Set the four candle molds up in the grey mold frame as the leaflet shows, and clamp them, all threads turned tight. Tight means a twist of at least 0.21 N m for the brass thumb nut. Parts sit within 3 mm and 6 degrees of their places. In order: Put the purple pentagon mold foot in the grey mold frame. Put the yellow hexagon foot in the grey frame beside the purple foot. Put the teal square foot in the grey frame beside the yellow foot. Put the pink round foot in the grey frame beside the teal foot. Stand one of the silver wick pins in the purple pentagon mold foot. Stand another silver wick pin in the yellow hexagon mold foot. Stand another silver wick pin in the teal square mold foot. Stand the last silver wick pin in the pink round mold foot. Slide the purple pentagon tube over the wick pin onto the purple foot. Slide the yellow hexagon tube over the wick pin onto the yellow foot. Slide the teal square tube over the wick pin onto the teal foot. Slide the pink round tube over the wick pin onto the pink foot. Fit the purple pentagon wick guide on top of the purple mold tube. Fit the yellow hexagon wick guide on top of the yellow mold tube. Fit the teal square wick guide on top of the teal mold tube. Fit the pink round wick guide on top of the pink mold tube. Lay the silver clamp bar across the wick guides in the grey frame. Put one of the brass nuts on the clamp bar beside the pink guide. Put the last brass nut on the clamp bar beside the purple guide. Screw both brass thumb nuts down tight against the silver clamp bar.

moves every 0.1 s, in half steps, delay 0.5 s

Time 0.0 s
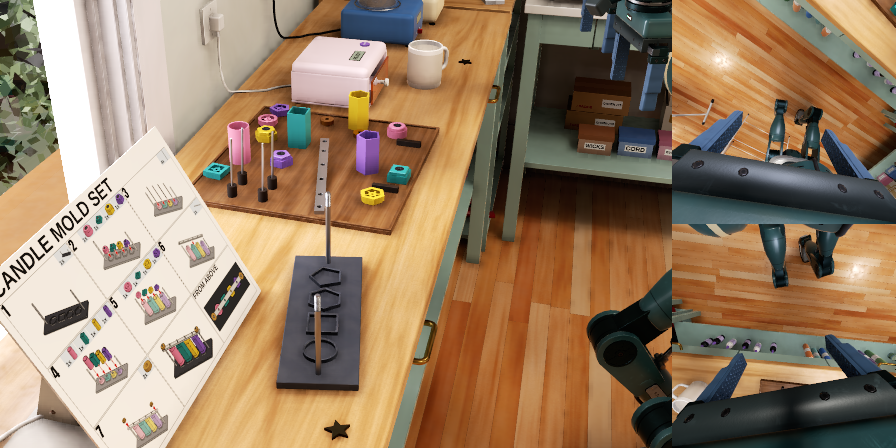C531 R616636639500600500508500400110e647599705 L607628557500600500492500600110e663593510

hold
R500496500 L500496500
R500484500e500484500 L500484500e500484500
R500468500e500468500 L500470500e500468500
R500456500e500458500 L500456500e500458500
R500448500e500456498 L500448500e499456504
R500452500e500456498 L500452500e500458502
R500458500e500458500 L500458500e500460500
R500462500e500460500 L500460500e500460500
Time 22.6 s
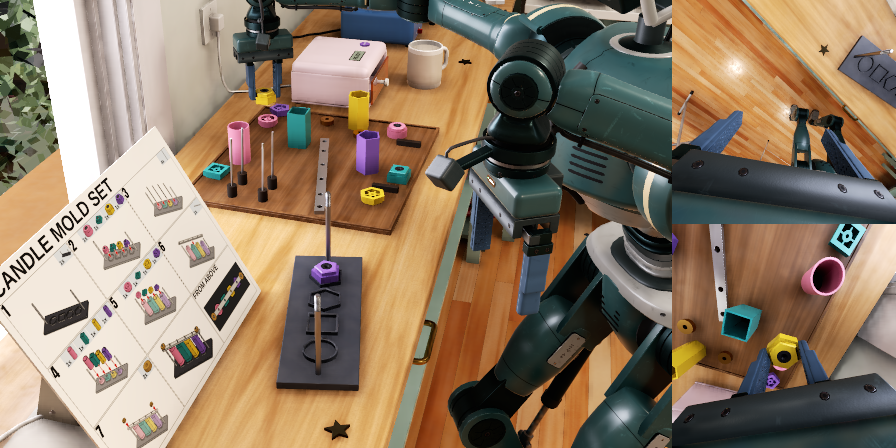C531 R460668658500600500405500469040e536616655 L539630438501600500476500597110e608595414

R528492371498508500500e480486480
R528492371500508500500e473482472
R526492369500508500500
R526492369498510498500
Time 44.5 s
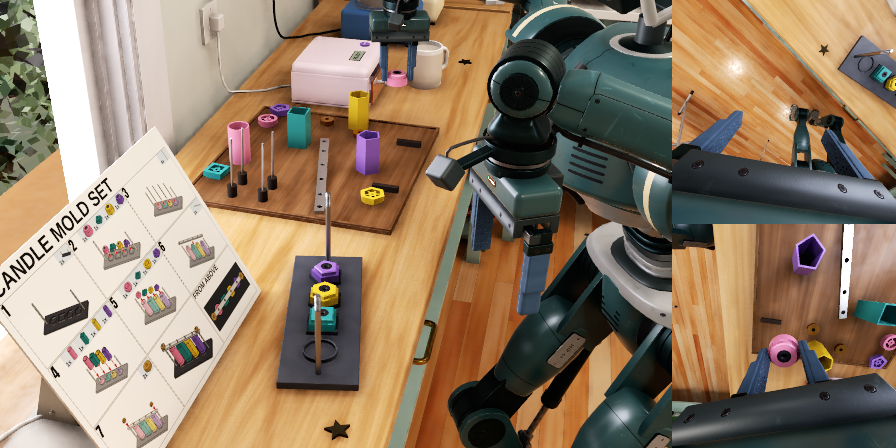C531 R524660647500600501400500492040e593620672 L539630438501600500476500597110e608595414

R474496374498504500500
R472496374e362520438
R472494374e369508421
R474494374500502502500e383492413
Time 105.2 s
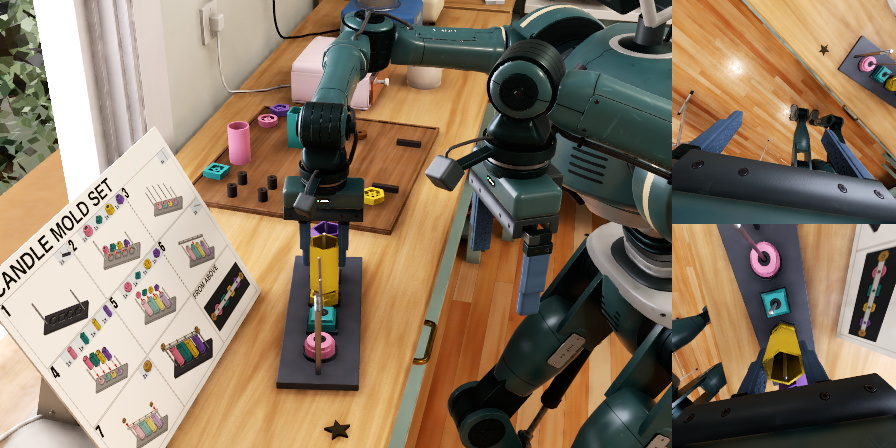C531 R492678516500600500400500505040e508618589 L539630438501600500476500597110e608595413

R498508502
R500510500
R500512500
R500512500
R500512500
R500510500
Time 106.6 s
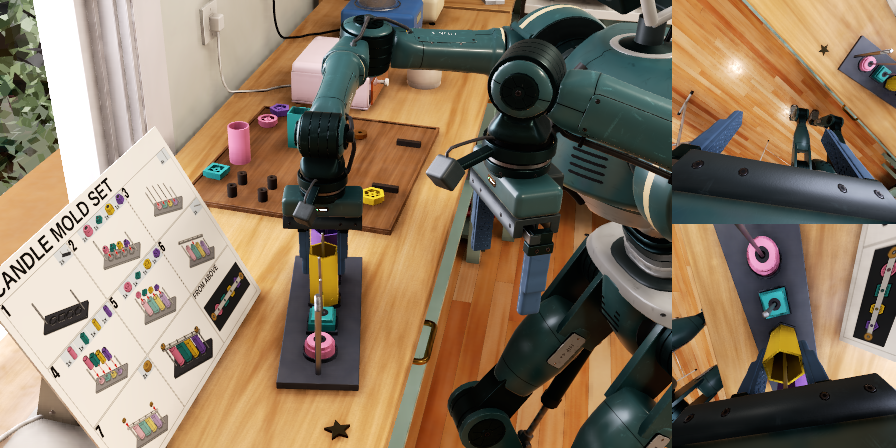C531 R492681516501600500400501504040e508620589 L539630438501600500476500597110e608595413

hold
hold
R500470500
R500438502
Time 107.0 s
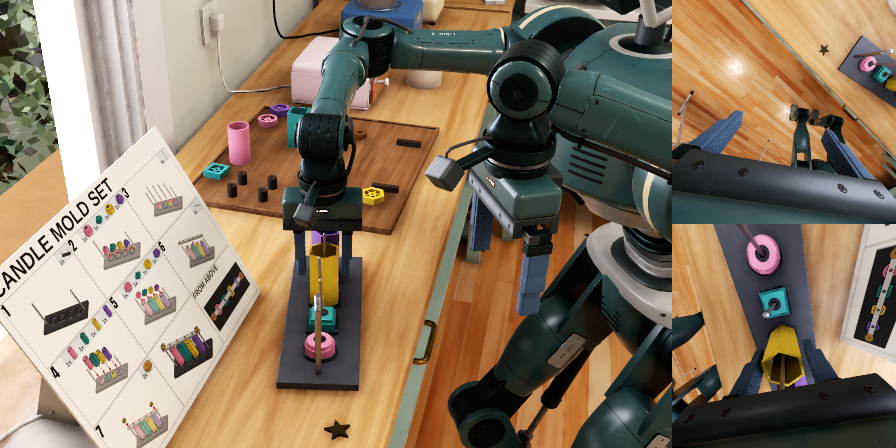C531 R492682516501600500400501503053e508621589 L539630438501600500476500597110e608595413

R500406508
R498396518
R495416546500502500500
R493448576500504498500
R489480608500506498500
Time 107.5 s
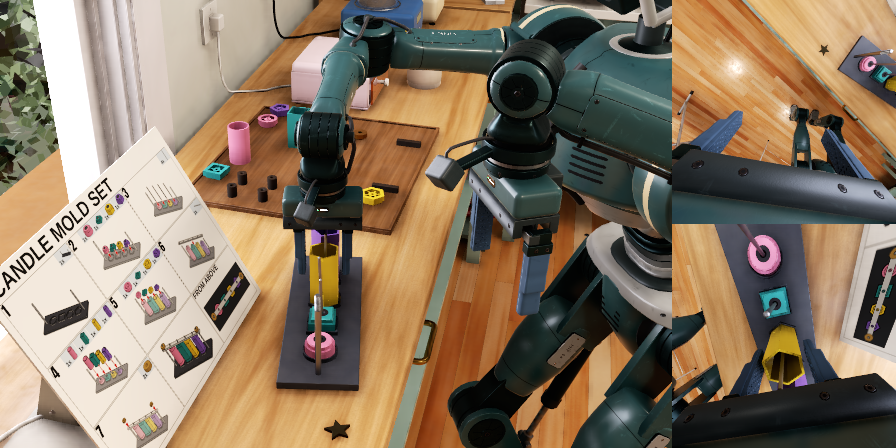C531 R492678516501600500400501503053e508618590 L539630438501600500476500597110e608595413

R487500626500506500503
R486508634500506500500e526506617
R485510636502506500500
R485510636502506500500
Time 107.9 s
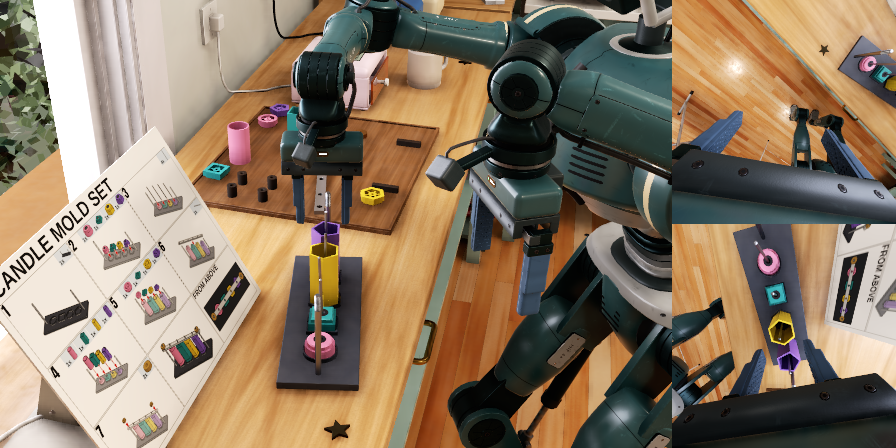C531 R491659523500600500400500504053e509610599 L539630438501600500476500597110e608595413

R487512636500506498500
R486510634500506498500
R486510632502506500500
R486508634502506500503
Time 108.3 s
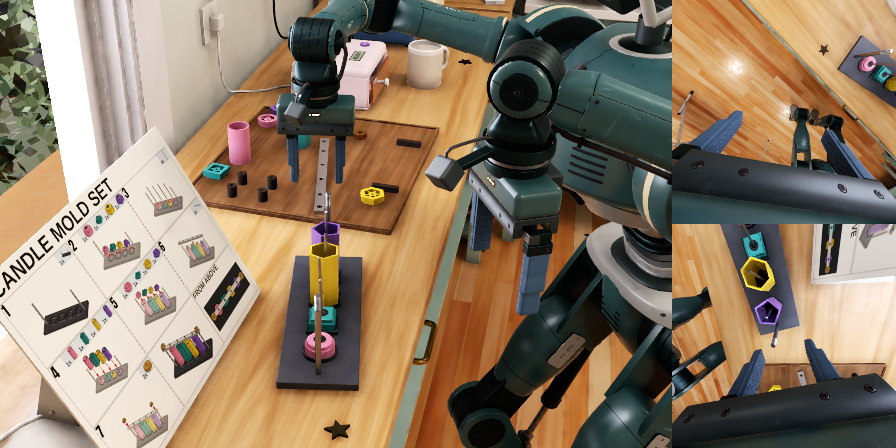C531 R488658550501600499400501509056e514611624 L539630438501600500476500597110e608595413

R486508634500506500500e566514568
R488508634500506500500e564510558
R488510634502506500500
R486510634502506500500
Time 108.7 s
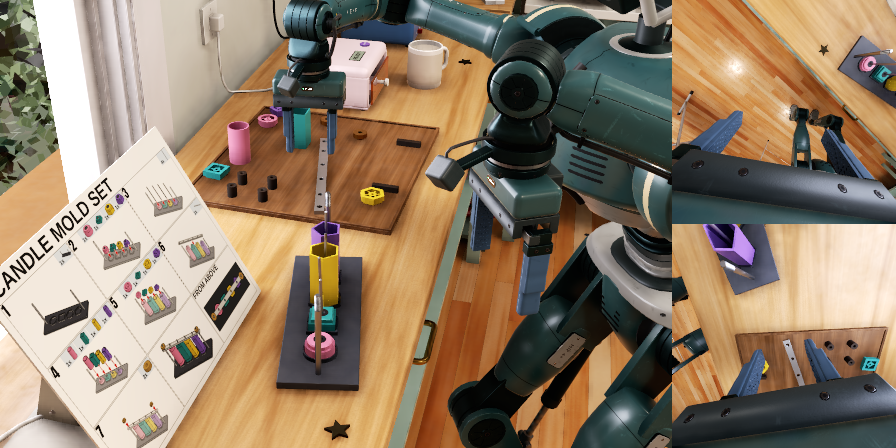C531 R485660580501600499401501513056e526616645 L539630438501600500476500597110e608595413

R486508634502506500503
R486508632502508500500
R488510624500508500500
R489520608500506500500
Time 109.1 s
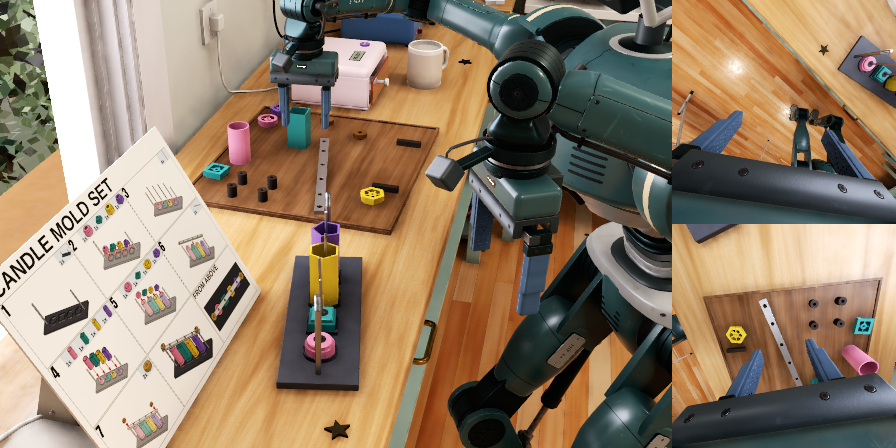C531 R481663613500600499402500518059e540620658 L539630438501600500476500597110e608595413

R489530587
R493538556
R496542528
R498528510
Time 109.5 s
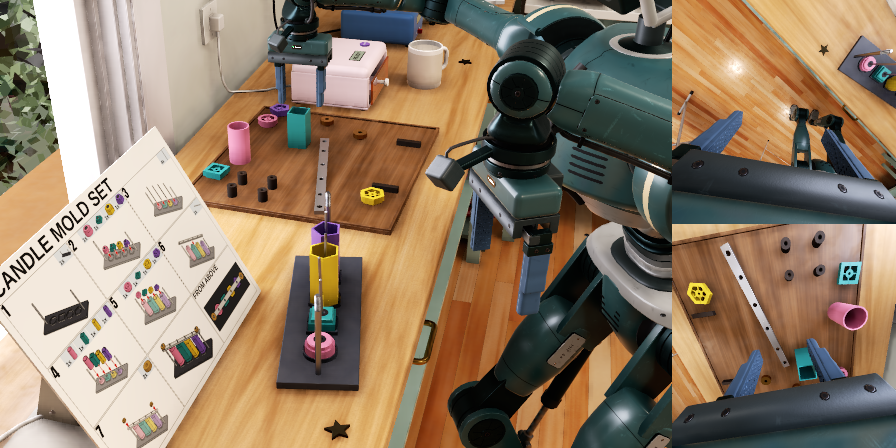C531 R479664638500600499403500523062e549623664 L539630438500600500476500597110e608595413

hold
hold
hold
hold
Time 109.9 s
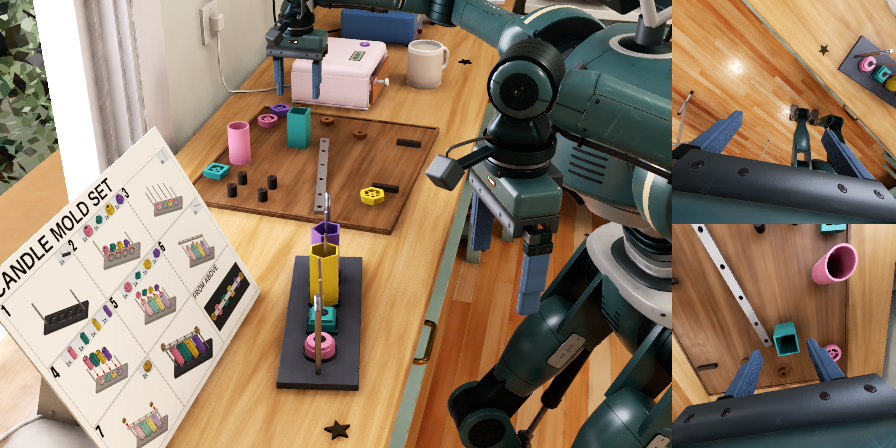C531 R477671654500600499403500524062e551625665 L539630438501600500476500597110e608595414

R500528500500502500493
R500554500502504500489
R500562500
R500554500
R500532500
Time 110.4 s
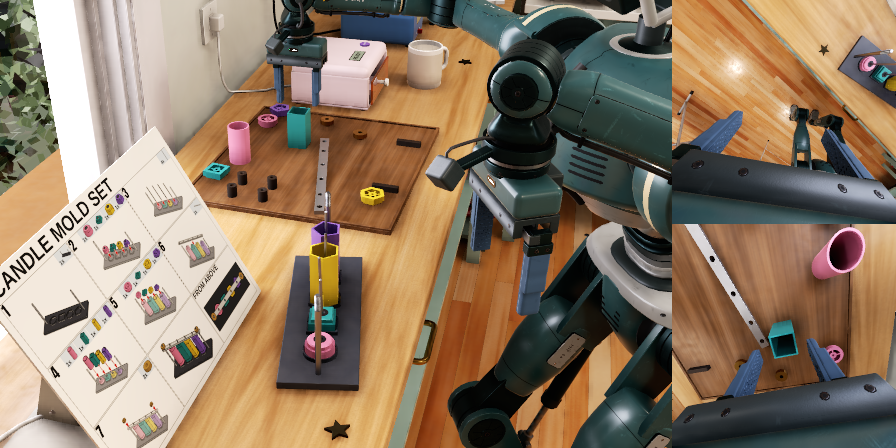C531 R477673655500600500403500524062e551625665 L539630438501600500476500597110e608595414

R500510500
hold
R500500500500500500475
hold
